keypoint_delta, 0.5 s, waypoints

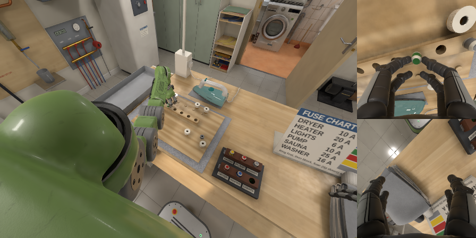R 591 562 22, 0 100 1, -29 -1 96, 126, tips 18 -74 147, 18 74 147, -18 74 147, -18 -74 147. L -57 708 680, 12 99 9, -62 0 78, 19, tips 18 17 147, 18 -18 148, -18 -16 147, -18 16 147. Base. Head 37 53. Camera 767, 0 80 60, 100 0 0

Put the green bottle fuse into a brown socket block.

R500500500500500501500500501r500500500 L500500500511499486489499514t500485494i500522491m500519493r500482492 B500500500 E500500
